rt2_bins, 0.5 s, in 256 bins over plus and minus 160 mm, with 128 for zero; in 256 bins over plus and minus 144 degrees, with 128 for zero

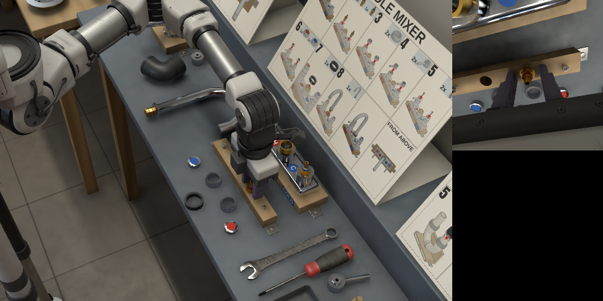R 616 -216 40, 0 0 -100, 1 -100 0, 36. Base. Camera 214 -896 1108, 29 57 -77, 90 -45 0

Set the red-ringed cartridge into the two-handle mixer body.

0 128 128 128 128 128 128 255 128 128 128
